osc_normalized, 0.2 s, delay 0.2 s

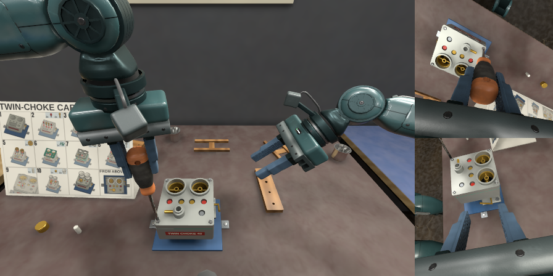R 415 -118 219, 1 72 -70, 100 0 1, 43. L 334 109 295, 0 0 -100, -25 97 0, 31. Base. Head 0 37. Camera 116 0 519, 80 0 -60, 0 -100 0

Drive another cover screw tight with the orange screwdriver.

[0.000, 0.000, 0.000, 0.000, 0.000, 0.000, 0.21, 0.000, -0.004, 0.001, 0.001, 0.001, 0.713, 1.00, 0.000, 0.000, 0.000, 0.000, 0.000]
